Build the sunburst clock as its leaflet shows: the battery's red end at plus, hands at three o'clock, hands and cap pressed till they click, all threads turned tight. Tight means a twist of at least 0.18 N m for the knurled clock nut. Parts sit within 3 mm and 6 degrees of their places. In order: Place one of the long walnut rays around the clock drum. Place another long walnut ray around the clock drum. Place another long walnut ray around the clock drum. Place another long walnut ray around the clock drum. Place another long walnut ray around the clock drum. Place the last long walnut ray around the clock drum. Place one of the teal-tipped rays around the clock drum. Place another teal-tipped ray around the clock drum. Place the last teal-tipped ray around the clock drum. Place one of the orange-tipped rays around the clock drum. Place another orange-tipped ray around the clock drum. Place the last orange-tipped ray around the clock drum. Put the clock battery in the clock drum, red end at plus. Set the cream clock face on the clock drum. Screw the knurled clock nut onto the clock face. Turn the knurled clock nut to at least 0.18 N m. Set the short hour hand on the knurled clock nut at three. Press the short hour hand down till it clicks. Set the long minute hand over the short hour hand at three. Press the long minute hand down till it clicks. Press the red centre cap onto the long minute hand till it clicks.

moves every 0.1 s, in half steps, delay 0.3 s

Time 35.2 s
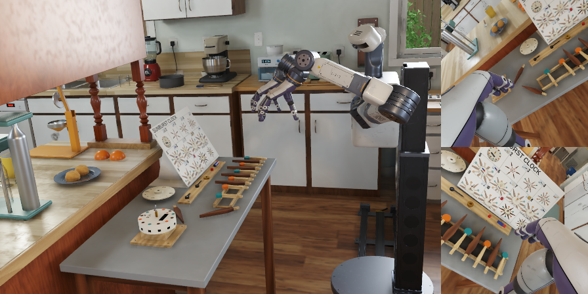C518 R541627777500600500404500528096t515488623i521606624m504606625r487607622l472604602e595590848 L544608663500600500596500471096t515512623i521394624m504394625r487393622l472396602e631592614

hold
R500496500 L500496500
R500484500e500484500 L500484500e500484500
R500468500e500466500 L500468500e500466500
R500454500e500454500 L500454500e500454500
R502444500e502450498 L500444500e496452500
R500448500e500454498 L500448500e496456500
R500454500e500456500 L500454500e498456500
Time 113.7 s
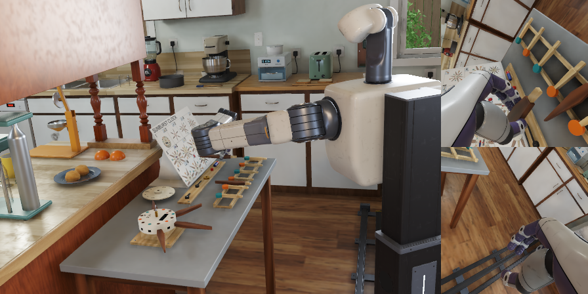C518 R636645721500600500468499595033t515523625i523570626m506571626r490540566l479539560e724603671 L484663725464593511470500404020t515471624i524436625m506436625r490459557l478459552e481611618

L404500410
L404502410
L406500412
L406502410
L406500410
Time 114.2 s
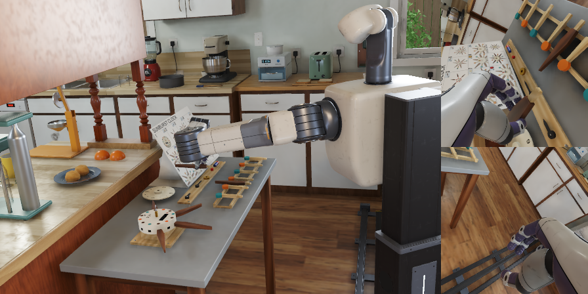C518 R636645721500600501468499595033t515523625i523570626m506571626r490540566l479539560e724604671 L459663701465593511470501404020t515471624i524436625m506436625r490457556l478458551e471607594

L406500410
L404500410498498500500
L406502412
L406502410t500483495
L404500410
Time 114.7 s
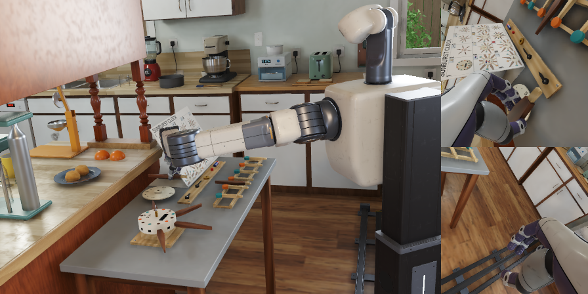C518 R636645721500600500468499595033t515523625i523570626m506571626r490540566l479539560e724604671 L438663680465593511471500404020t515471624i524436625m506436625r490457556l478458551e469603576

L404500410
L404502412
L409514413
L417536421e499510512
L436566438
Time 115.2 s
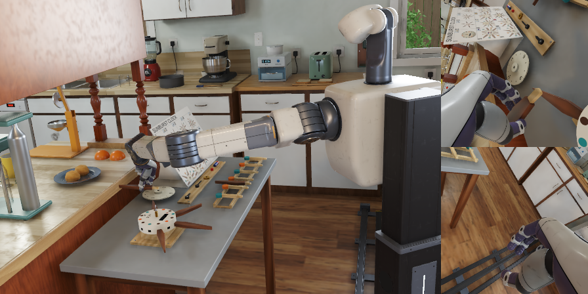C518 R636645721500600500468499595033t515523625i523570626m506571626r490540566l479539560e724604671 L411663654465593510471500404020t515471624i524436625m506436625r490457556l478458551e470600567

L458590461500500500500
L481598479
L492576493
L498546498
L500518500
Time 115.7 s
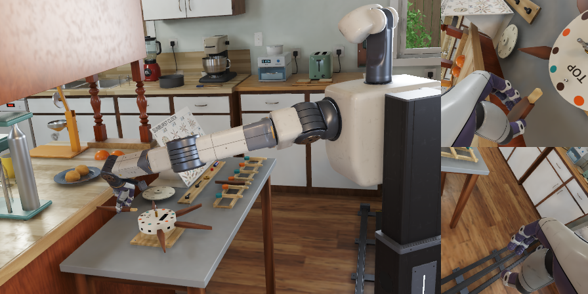C518 R636645721500600500468500595033t515523625i523570626m506571626r490540566l479539560e724604671 L399682642465593511471500404020t514471624i524436625m506436625r490457556l478458551e470608574

hold
hold
hold
hold
L504496500498504498500
L508494500498506498500
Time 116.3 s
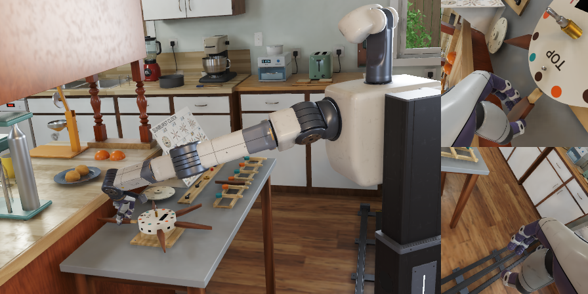C518 R636645721500600500468500595033t515523625i523570626m506571626r490540566l479539560e724604671 L399686642465593510471500404020t514471624i524436625m506436625r490457556l478458551e471612576

L510494497498506498500
L508498498
L508500498
L510502497
L512500495
L512498497
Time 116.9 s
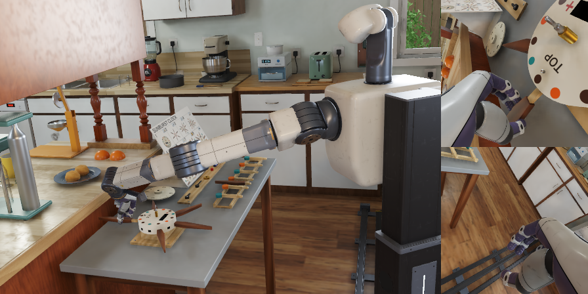C518 R636645721500600500468499595033t515523625i523570626m506571626r490540566l479539560e724604671 L401685642467594510468499405020t514471624i524436625m506436625r490457556l478458551e471611575

L512500497
L512500497
L510500495
L512500495
L512500495
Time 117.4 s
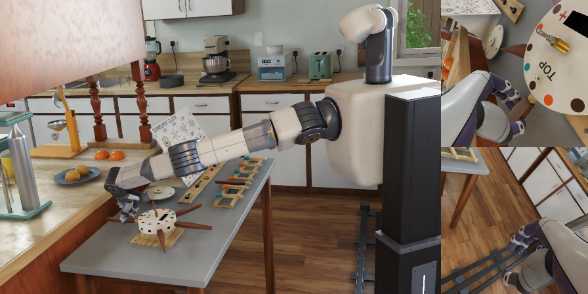C518 R636645721500600500468499595033t515523625i523570626m506571626r490540566l479539560e724604671 L404685641466594510468499405020t514471624i524436625m506436625r490457556l478458551e471609571

L512500497
L510500497
L512500497500502498500
L512500497
L512500497
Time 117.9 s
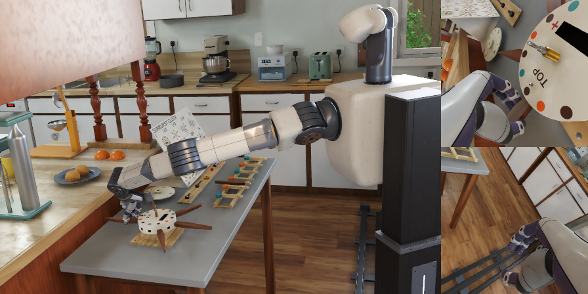C518 R636645721500600500468499595033t515523625i523570626m506571626r490540566l479539560e724604671 L407685640466594510468499405020t514471624i524436625m506436625r490457556l478458551e471607568

L508500498
hold
hold
L502500498500498500500
hold
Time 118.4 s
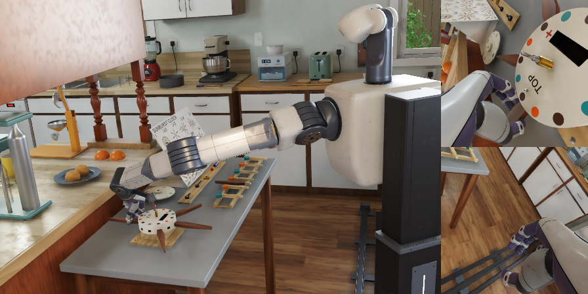C518 R636645721500600500468500595033t515523625i523570626m506571626r490540566l479539560e724604671 L409685640467594511467499405020t514471624i524436625m506436625r490457556l478458551e471605566

L502500498500498500500
Lt503483495i498509497m500509497
hold
hold
Lt501491498i500505499m500504499
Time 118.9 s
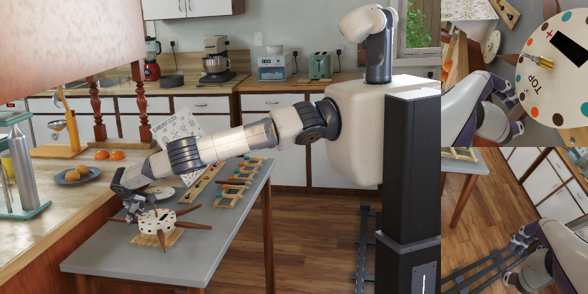C518 R636645721500600500468500595033t515523625i523570626m506571626r490540566l479539560e724604671 L409685640467594510469499405020t514471624i524436625m506436625r490457556l478458551e471605565

Lt499500500i501500500m499500500
Lt500502500i500498500m500498500
Lt500504500i500496500m500496500
Lt501505500i500494500m500494500r500501502l500501501
L500500500t501504500r500503503l501503503
Lt501502500i500498500m500498499r500502506l501502505
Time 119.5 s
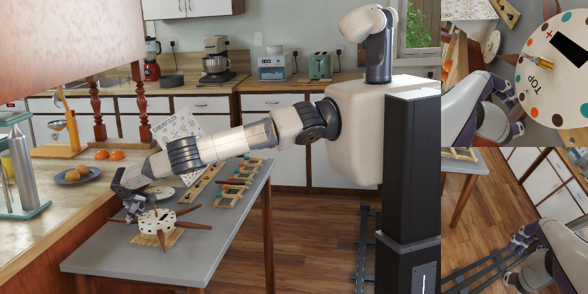C518 R636645721500600500468500595033t515523625i523570626m506571626r490540566l479539560e724604671 L409685639467594510469499405024t513473624i524435625m506434626r490457556l478458551e471605565

Lr500501504
L500490500r500500503l500500502
L500470500r500500502l500500502
L502442504r500500502
L511414509r500500502
